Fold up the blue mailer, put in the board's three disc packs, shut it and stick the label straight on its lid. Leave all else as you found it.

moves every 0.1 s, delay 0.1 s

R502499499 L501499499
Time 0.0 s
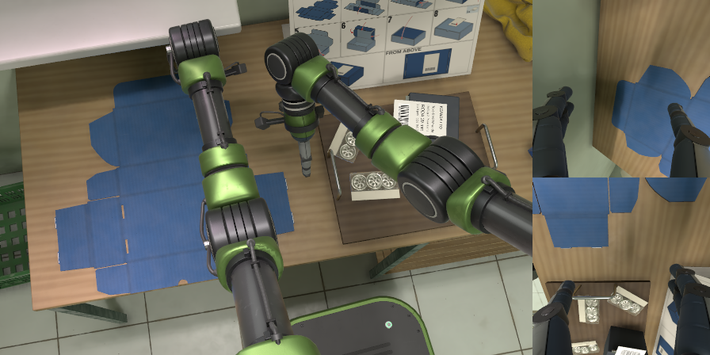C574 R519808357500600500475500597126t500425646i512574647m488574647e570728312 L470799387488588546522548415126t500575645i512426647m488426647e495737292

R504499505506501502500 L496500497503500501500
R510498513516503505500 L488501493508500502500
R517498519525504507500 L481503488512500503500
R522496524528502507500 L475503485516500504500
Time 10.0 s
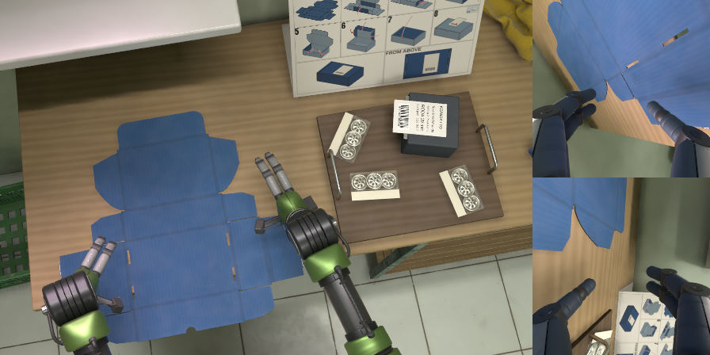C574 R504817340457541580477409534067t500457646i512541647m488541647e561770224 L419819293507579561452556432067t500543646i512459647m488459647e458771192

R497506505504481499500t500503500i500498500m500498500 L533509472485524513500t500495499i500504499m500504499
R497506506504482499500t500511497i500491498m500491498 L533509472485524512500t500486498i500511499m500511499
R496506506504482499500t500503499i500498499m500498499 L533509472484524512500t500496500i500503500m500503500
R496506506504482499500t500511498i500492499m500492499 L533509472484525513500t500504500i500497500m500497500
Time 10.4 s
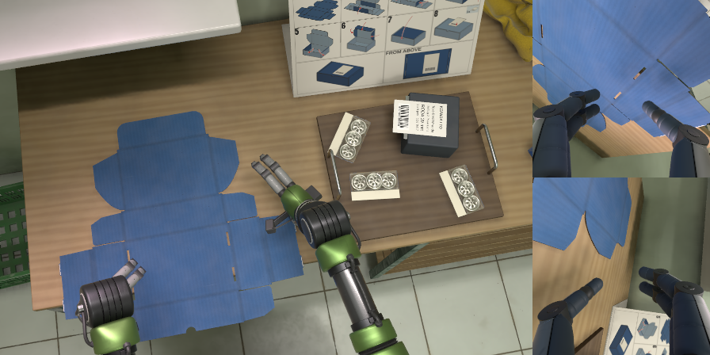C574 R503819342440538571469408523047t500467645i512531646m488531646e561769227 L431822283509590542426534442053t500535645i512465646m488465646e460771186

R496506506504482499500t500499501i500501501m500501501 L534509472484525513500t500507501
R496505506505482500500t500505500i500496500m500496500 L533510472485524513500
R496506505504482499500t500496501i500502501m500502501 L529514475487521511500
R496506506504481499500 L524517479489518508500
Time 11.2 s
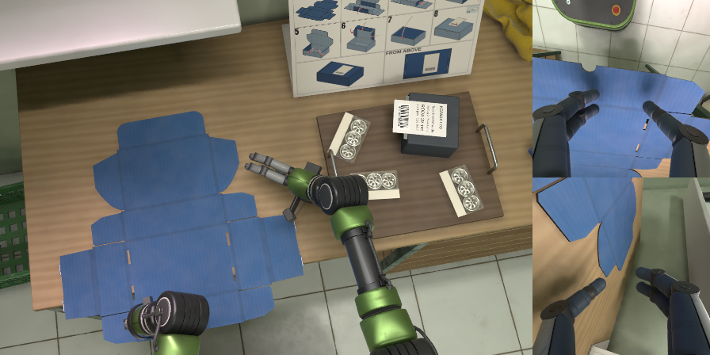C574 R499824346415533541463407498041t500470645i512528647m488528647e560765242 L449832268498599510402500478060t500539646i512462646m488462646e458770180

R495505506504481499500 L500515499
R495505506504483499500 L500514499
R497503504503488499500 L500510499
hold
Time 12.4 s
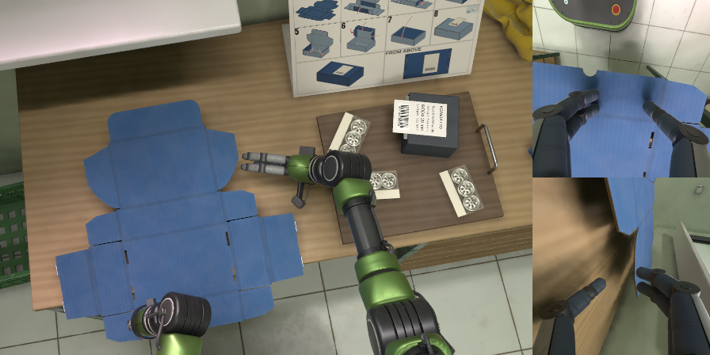C574 R496826349407533519464408483042t500470645i512529647m488529647e558758257 L449839268499599510402501478059t500539646i512462646m488462647e458771181

hold
L500501499500500500500
hold
hold
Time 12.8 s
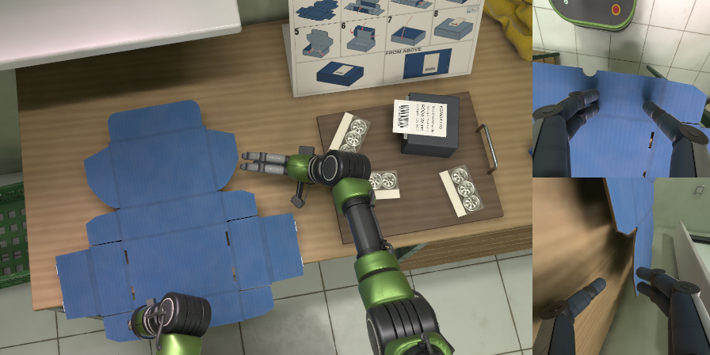C574 R496826349407533519464408483042t500470645i512529647m488529647e558758257 L449839268499599510402501478060t500539646i512462646m488462647e458771181

hold
R491499497
R481498495
R473498493
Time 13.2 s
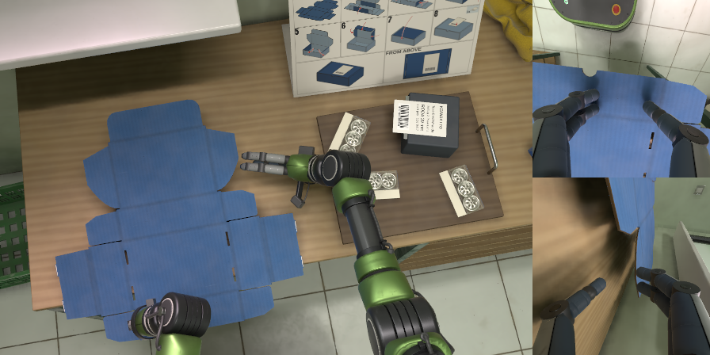C574 R495826349407533519464408483042t500470645i512529647m488529647e558758257 L449839268499599510402501478060t500539646i512462646m488462647e458771181

R472497493
R472498493
R472498494
R473498494
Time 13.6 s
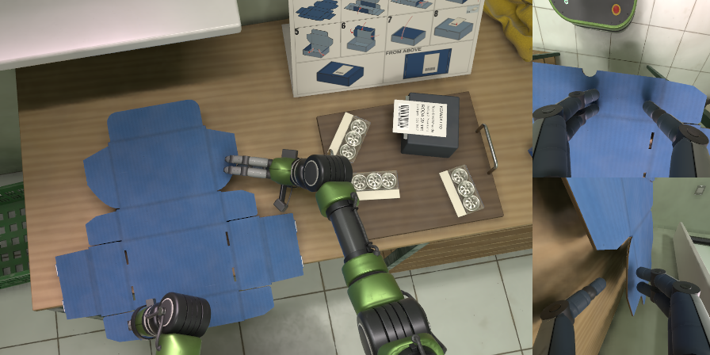C574 R486826346407533519464408482042t500470645i512529647m488529647e554758256 L449839268499599510402501478060t500539646i512462646m488462647e458771181

R474497494 L500498500
R475497494500499500500 L499489500503500501500
R478498495 L498478502507501501500
R485498497 L496471507513501501500
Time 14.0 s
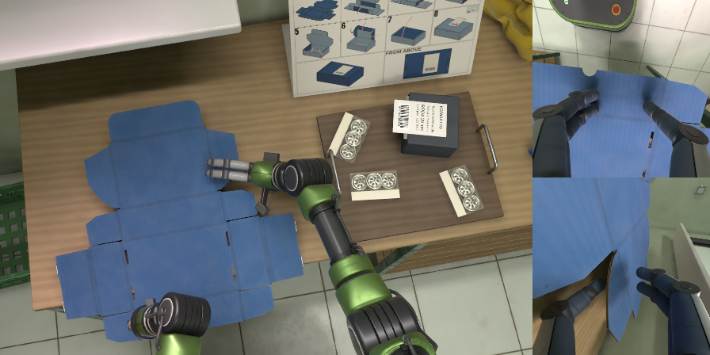C574 R476825345407533519464408482042t500470645i512529647m488529647e550757256 L449838268499599511402501478060t500539646i512462646m488462647e458770180

R493497498 L495470514518502501500
L493478524526503501500m500501500
R500497499 L492488534533503501500
L491497539537504501500
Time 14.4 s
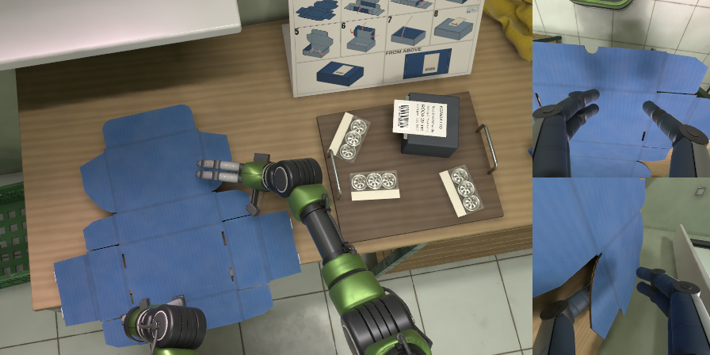C574 R472825344407533518464408482042t500470645i512529647m488529647e548757257 L447829273498595531402504481060t500539646i512462646m488461647e457769173

R500498499 L491502540538504501500
L493509532532503500500
L497515522525502500500
Rt500501501 L499518511516501500500
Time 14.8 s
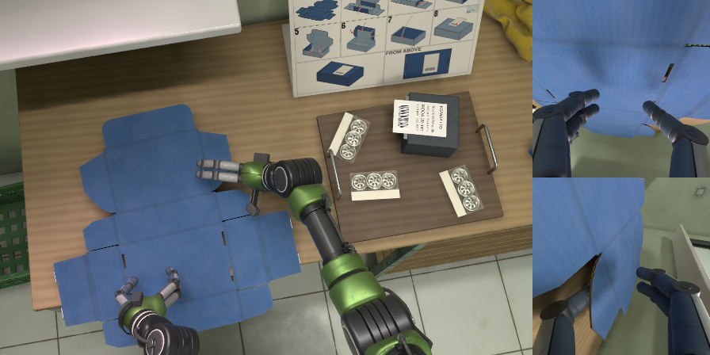C574 R472824344407533518464408482042t500470645i512529647m488529647e548757257 L443829287499574567401509488060t500539646i512462646m488462647e458768167

L500518504510500500500
L500517500506500500500
Rt500501500 L501516498504500500500
L501514498
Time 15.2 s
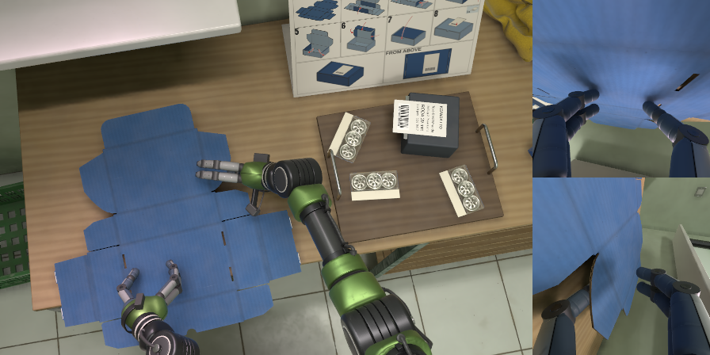C574 R472824344407533518464408482043t500469646i512529647m488529647e548757257 L443834291499563578401510490060t500539646i512462646m488462647e458768168

Li500500501
R500498501t500504499
hold
hold
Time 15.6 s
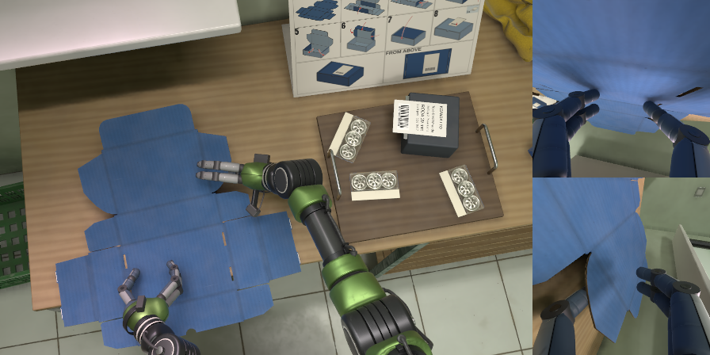C574 R472824344407532518464408482044t500468646i512529647m488529647e548757257 L443835291499560580401511490060t500539645i512462646m488462647e458768168

R498492495506495503500t500504499
R497485490512488505500t500505498 L500508498
R496479484518483507500
R497477480520480506500
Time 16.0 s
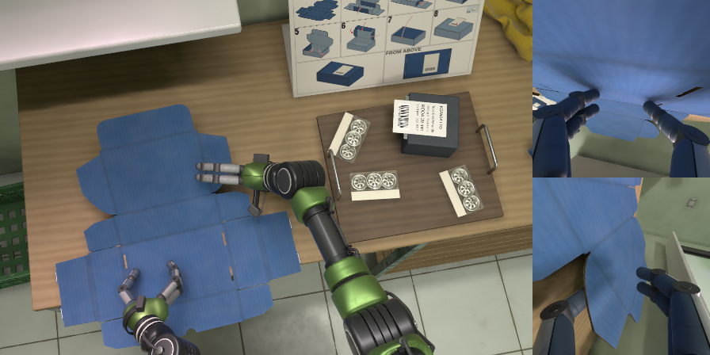C574 R472821342405528513470409472043t500469645i512529647m488529647e549758256 L443835291499560580401511491060t500539645i512462646m488462647e458768168

R501476475523479503500 Li500499502
R504475471525478500500
R507477466526479496500
R507480462527480493500t500504500 Li500498501
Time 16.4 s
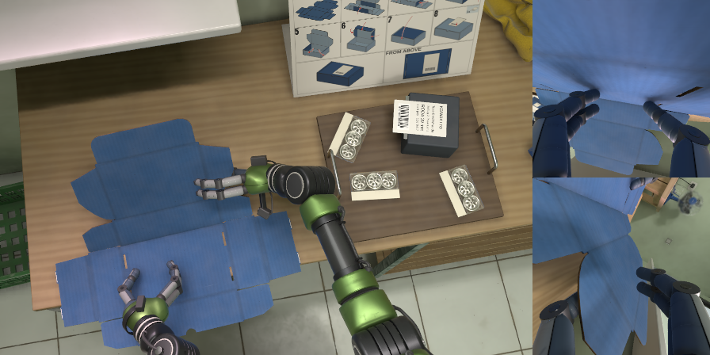C574 R472813333403523495484421442042t500470645i512529647m488529647e553762249 L443835291499560580401511491060t500540645i512463647m488462647e458768168

R508485460528482491500
R508489459528484489500
R508495458527487488500t500503500
R507499457525490487500t500502500
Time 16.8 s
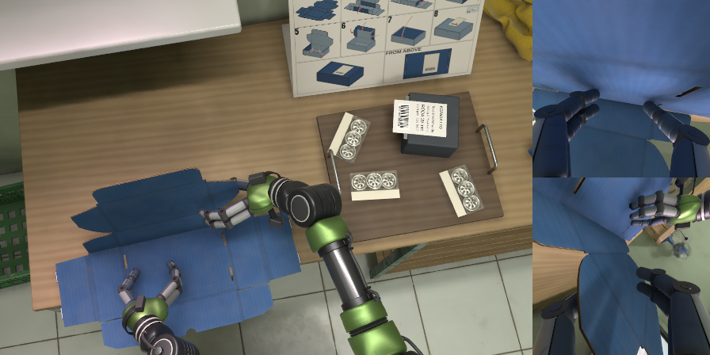C574 R476808319409538486491447416041t500471645i512529647m488529647e557767235 L443835291499560580401511491060t500539645i512463647m488462647e458768168

R507503457523493487500 Li500498501
R506506459521495488500
R506509463518496489500t500501500 Li500497501
R506511468514496490500 Lt500499501
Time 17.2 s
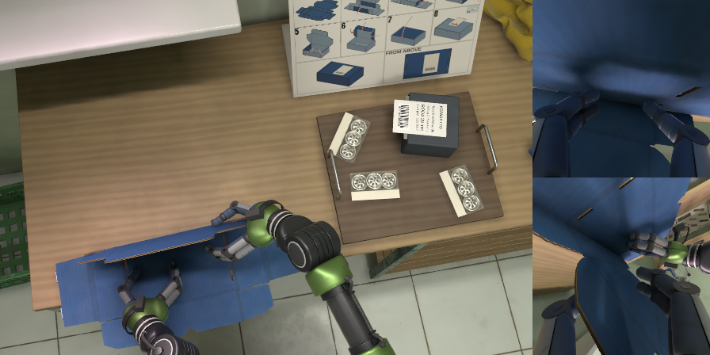C574 R478810305417555491493474404041t500471646i512529647m488529647e563771219 L443835291499560580401511491060t500539645i512463647m488462647e458768168

R505513473510497491500
R504513478507498492500
R503510485
R501505496500500499500
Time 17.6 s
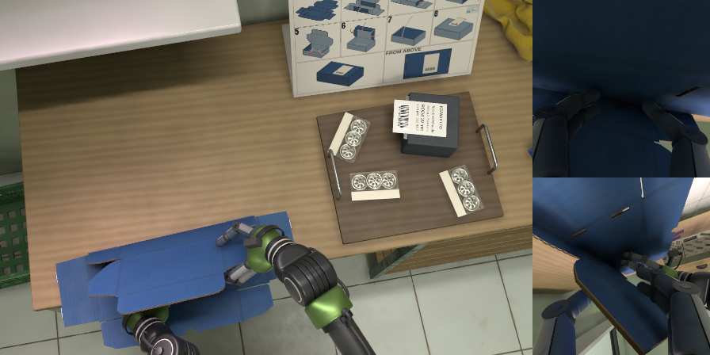C574 R480814295424565496494487401041t500471646i512529647m488529647e569771209 L443835291499560580401511491059t500539646i512462647m488462647e458768168

R497494514494502505500 Lt500500499
R494485532487504510500t500501499
R491482547480506513500
R490484554475507514500t500499500
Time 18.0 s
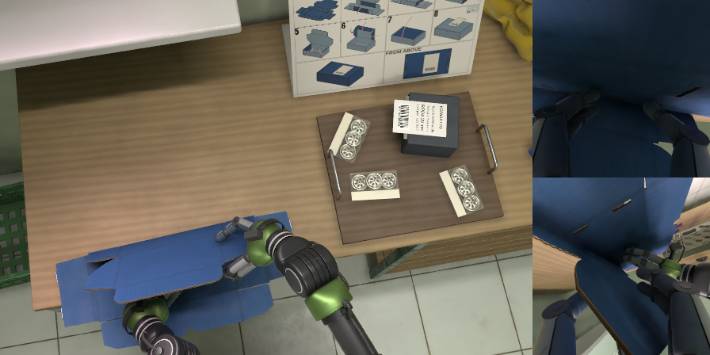C574 R479812301420559493492478403040t500472645i512529647m488529647e567771211 L443835291499560580401511491060t500539645i512463647m488462647e458768168

R489492557472509514500
R491500557472510512500
R502507552475511509500 Lt500499501i500496501
R516509546479512506500t500499500
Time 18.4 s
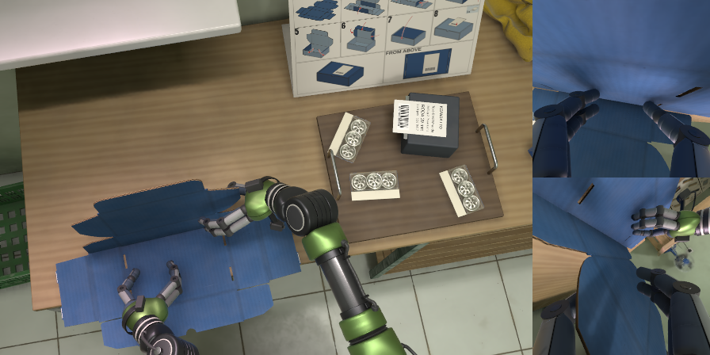C574 R475809320410542485489446416041t500470645i512529647m488529647e558768232 L443835291500560580401511491060t500539645i512462647m488462647e458768168

R531511538482512503500
R539511533485512502500
R543511530487512501500 Li500497500
R542510528488511500500
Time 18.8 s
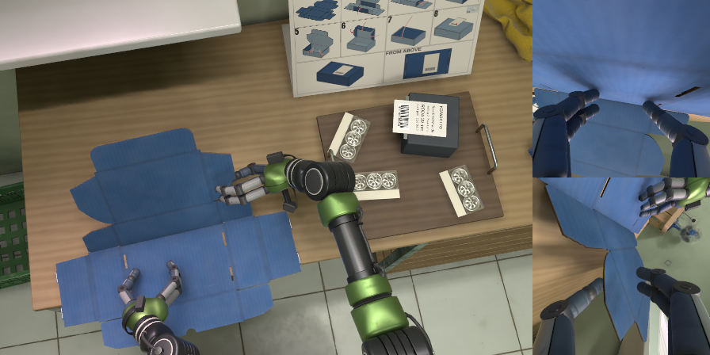C574 R485813334407535490481429432042t500470645i512529647m488529647e557764246 L443835291499560580401511491059t500539646i512462647m488462647e458768168

R529507519492508500500
hold
R503502502
R500500500 Lt500501500i500497501
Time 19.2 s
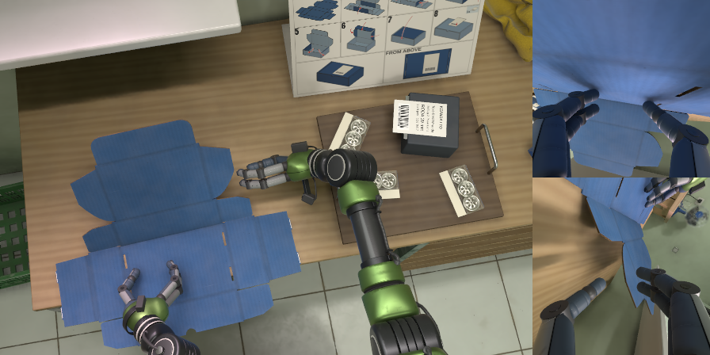C574 R494815340406533495476423441042t500470645i512529647m488529647e559762251 L443835291498560580401510490060t500539646i512462646m488462647e458768168

hold
R501501499499501498500t500504500i500495500m500495500
R506506500492505491500t500512500i500488500m500488500
R511512501484511482500i500488500m500488500 L501509498
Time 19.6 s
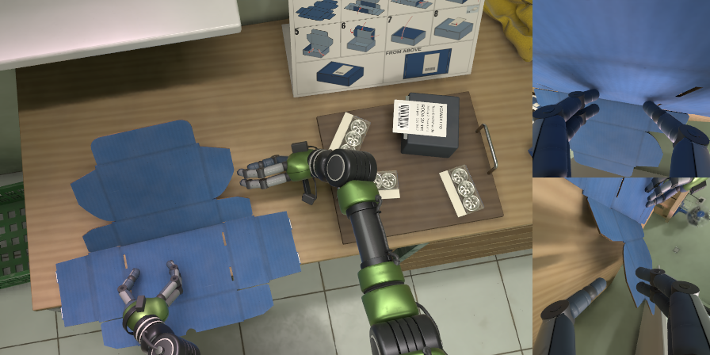C574 R495815340406535496474423442038t500472645i512526647m488527647e559762251 L443835291499560580401511490060t500539645i512462646m488462647e458768168

R514516502479515475500t500502500i500498500m500498500
R515518502477517472500t500507498i500494498m500494498
R512520500479518471500t500503500i500496500m500496500 Li500496502
R507522498480519470500t500506498i500494498m500494498
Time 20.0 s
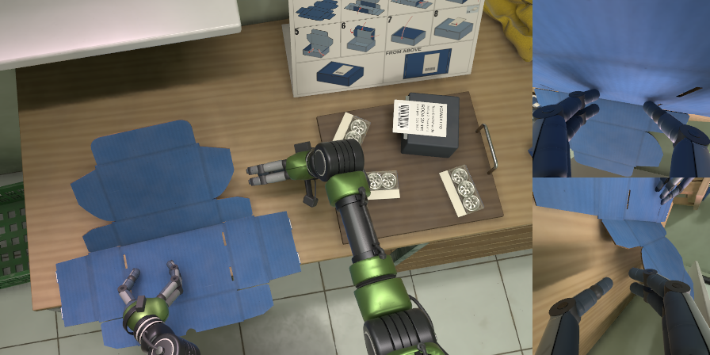C574 R500821341420559499444424468019t500482645i512517646m488517646e557760253 L443835291499560580401511490060t500539645i512462646m488462647e458768168

R499524494483519470500t500513495i500489496m500489496
R490525490486518471500t500501500i500499500m500499500
R480520484492513479500t500505499i500496499m500496499 Lt500499501
R473513479497507488500t500496503i500503502m500503502 Li500495501
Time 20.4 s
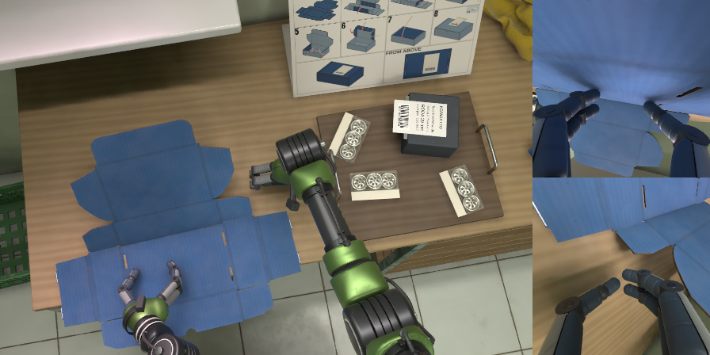C574 R500831339445583501417445497005t500489643i512511645m488511645e549755259 L443835291499560580401511491060t500540645i512463647m488462647e458768168

R478506470503503493500t500495503i500504502m500504502 Li500495501
R488503461507501495500t500495502 Li500495501
R499500454509498496500t500497501i500504501
R502497453509495497500i500503501
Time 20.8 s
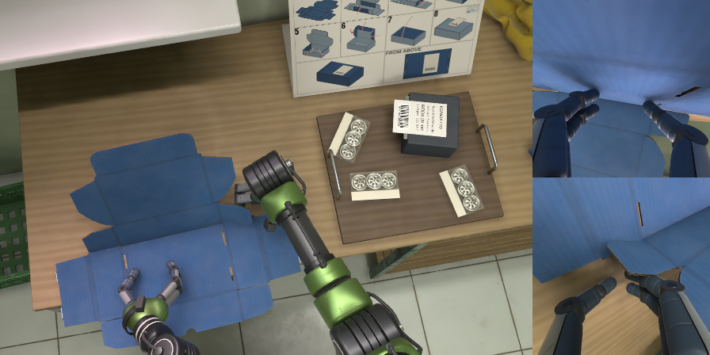C574 R493833328454588507411454499012t500485645i512513646m488514646e544758253 L443835291499560580401511491059t500539646i512462647m488462647e458768167

R495494457509492498500i500503501
R484493462507490498500
R472491472501488497500
R463491484495487496500 Lt500500499
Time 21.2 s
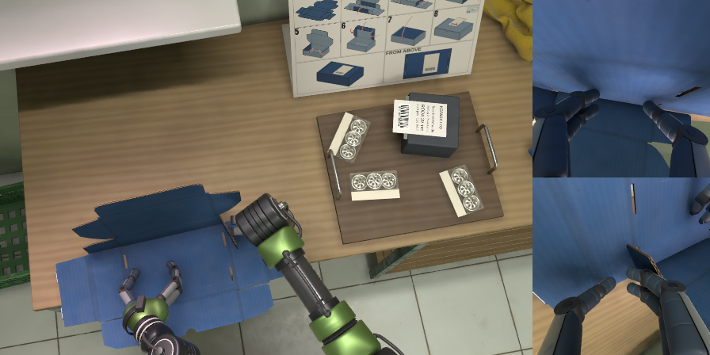C574 R491831314455589512411457487014t500484646i512515647m488515647e550766236 L443835291499560580401511491060t500539646i512462647m488462647e458768168

R460493498492489496500i500501500
R462497507492492497500 Li500494501
R468502512i500499499
R474505513 Li500494501
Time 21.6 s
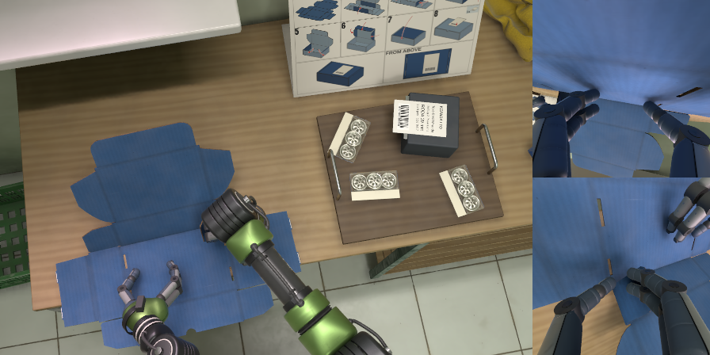C574 R478829312459591499411460479014t500484646i512516647m488514646e541762242 L443835291500560580401511491060t500539645i512462647m488462647e458768168

R482505510i500499500m500502501 Lt500500501
R490503506
R499501501m500503500
R508498497m500502500
